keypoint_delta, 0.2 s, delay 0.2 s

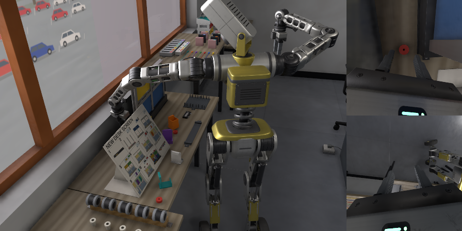R 592 618 1808, 0 100 0, 5 0 -100, 52. L -339 998 1644, 15 97 22, 83 0 -56, 50. Base. Camera 1055, -2 50 87, 100 4 0

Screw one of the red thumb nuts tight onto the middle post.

R500500500 L503523507500500500499501499 B500500500
